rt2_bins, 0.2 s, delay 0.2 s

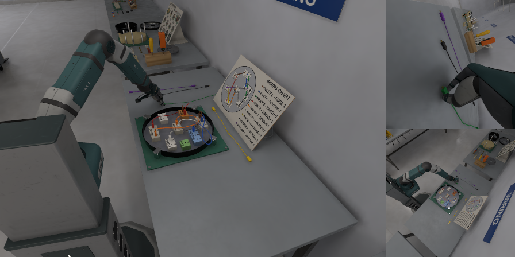R 624 -352 15, 0 -45 -90, 100 -1 1, 1, tips 14 35 124, 16 58 125, 7 44 69. Base. Camera -512 -325 766, 75 -14 -65, -18 -98 0

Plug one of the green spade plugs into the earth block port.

0 129 129 134 128 128 128 255 128 128 128 128 128 128 128 128 127 128 128 128
